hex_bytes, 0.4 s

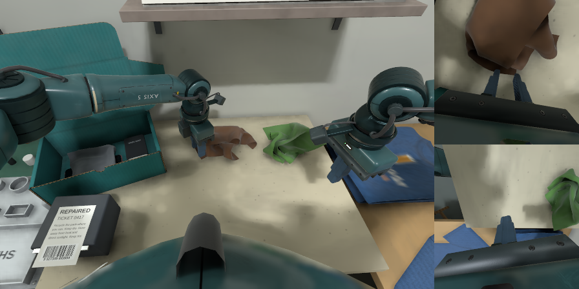R 255 384 254, 1 100 0, -29 0 96, 0. L -55 470 409, -1 100 0, 51 1 -86, 30. Base. Head -3 48. Camera 499, 0 74 67, 100 0 0

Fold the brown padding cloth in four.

800800800800800800FF98087F3881800800800BA6800800800800800
